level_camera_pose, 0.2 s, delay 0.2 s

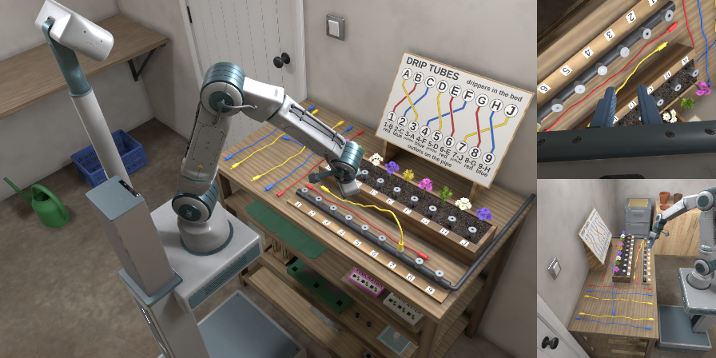R 131 948 965, 2 90 43, -27 -41 87, 27. Base. Camera 1149, -6 68 73, 100 9 0
R533737491502590543473459587027 B500500500

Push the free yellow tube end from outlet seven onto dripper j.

R532741509497591542426470560024
